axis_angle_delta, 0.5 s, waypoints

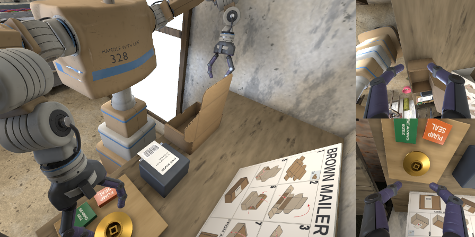R 444 -465 954, 30 -3 -95, 9 100 0, 61, tips 0 -38 146, 0 39 147. L 433 199 1015, 9 -26 -96, 97 -18 14, 52, tips 0 35 146, 0 -34 147. Base. Camera 622 -508 1357, -36 67 -65, 85 52 7

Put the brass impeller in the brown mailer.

right position: 0.1 0.3 -8.7; rotation: 0.04 0.05 1.00 1.0; gripper: 10.5; thumb: 0.0 -2.3 0.0; index: 0.0 2.2 0.0
left position: 0.0 0.0 0.0; rotation: -1.00 -0.07 0.02 0.1; gripper: 5.2; thumb: 0.0 0.0 0.0; index: 0.0 0.0 0.0
base: 0.0 0.0 0.0
